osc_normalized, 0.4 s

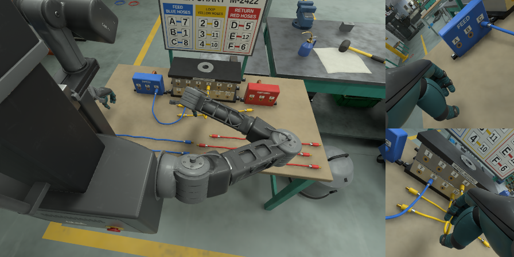R 463 -227 956, 1 -8 -100, 99 -15 2, 29, tips 16 25 125, 24 68 125, 6 69 126, -10 40 66. L 514 253 899, 3 7 -100, -99 13 -2, 28, tips 15 -25 125, 24 -68 125, 6 -69 126, -10 -40 66. Base. Camera -134 -271 1652, 57 6 -82, 10 -99 0

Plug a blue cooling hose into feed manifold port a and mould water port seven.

[0.000, 0.000, 0.000, 0.000, 0.000, 0.000, 0.40, 0.000, 0.000, 0.000, 0.000, 0.000, 0.000, 0.000, 0.000, 0.000, 0.000, 0.000, 0.000, 0.000, 0.000, 0.000, 0.000, 0.000, 0.000, 0.41, 0.000, 0.000, 0.000, 0.000, 0.000, 0.000, 0.000, 0.000, 0.000, 0.000, 0.000, 0.000, -0.563, 0.022, 0.113]
